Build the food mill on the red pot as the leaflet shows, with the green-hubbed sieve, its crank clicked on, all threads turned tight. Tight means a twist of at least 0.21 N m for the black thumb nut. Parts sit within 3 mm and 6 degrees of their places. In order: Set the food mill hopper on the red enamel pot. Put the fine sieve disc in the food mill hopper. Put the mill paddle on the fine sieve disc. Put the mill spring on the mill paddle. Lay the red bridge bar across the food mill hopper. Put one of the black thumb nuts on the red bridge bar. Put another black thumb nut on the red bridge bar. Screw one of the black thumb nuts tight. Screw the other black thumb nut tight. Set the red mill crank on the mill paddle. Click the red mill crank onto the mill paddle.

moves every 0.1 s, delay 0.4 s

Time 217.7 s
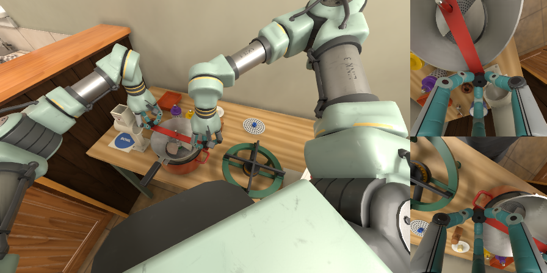C552 R502607326500600500407500538022t500482647i517510646m484509647e566523341 L447607352500600500473500404021t500520646i515491646m484490647e408560294 E476552

R499499498500560500500 L500498498500560500500
R499499498501575500500 L500498498501575500500
R499499498501581500500i486494493m512490492 L499498498500582500500
R499499498500584500500t500509496i488496494m510491494e503514503 L499498498500584500500i492506496m511505495
R499499498500585500500i487495493m511490493 L499498498500585500500
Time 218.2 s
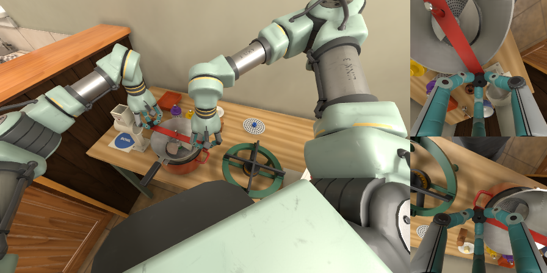C552 R502607326500600500421500562021t500482646i518509646m485510646e566524342 L447607352500600500448500415021t500520646i514491646m484491647e408558294 E476552

R500499498500585500500t500510495i486495493m512490492 L499498498500584499500t500490496i489507495m513506494
R500498498500585500500m513491493 L499498498500585499500t500489495i488508493m514508492
R500499498500584500500 L499498498500585500500i487509492m515508492
R500498498500585500500 L499499499500585500500
